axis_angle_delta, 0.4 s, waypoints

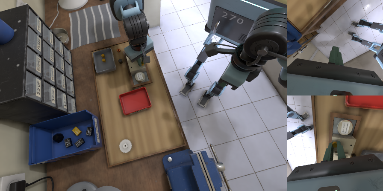R 460 -277 961, 1 -1 -100, 95 -30 1, 13. L 426 55 1086, 0 0 -100, -100 -4 0, 0. Base. Camera 720 6 1532, -22 -28 -93, -61 79 -9

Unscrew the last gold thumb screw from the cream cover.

right position: 0.0 0.0 0.0; rotation: 0.00 0.00 1.00 43.5; gripper: 0.0
left position: 0.0 0.0 0.0; gripper: 0.0
base: 0.0 0.0 0.0
